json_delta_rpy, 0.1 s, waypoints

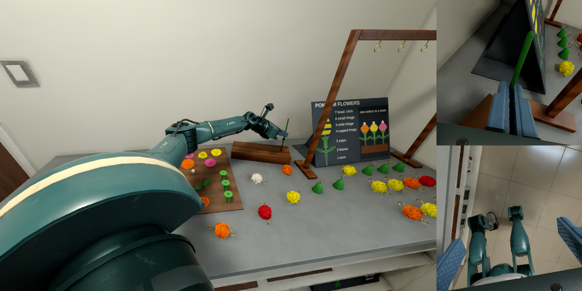R 388 -151 374, 0 0 -100, 0 -100 0, 110. L 710 438 141, 86 -30 -41, -33 -94 1, 4. Base. Head 55 32. Camera 81 73 496, 49 69 -54, 82 -58 0

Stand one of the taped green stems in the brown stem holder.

{"right": {"position": {"x": 0.1, "y": 0.1, "z": -1.1}}, "left": {"position": {"x": -0.8, "y": -0.2, "z": -21.5}, "rotation": {"roll": -0.4, "pitch": 0.4, "yaw": 0.1}, "grip": 0.01}, "head": {"pan": -0.7, "tilt": -0.3}}
